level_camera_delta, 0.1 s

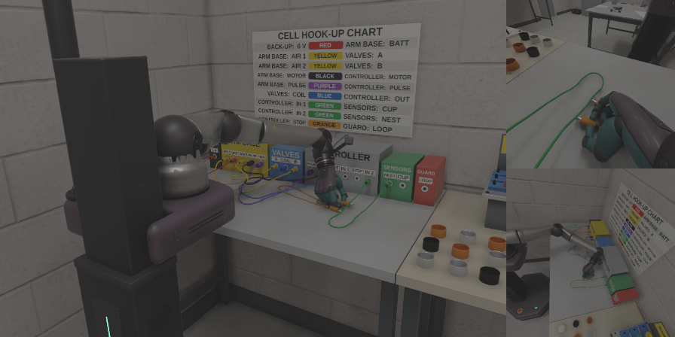R 269 506 1204, 49 87 -12, -50 16 -85, 2, tips 18 34 106, 18 58 108, 6 44 65, -10 41 58, -21 41 53. Base. Camera 509, -1 29 96, 100 4 0

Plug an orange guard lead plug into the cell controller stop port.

R485470498494480502499t501511495i502489494m500501500r500501500l500501499
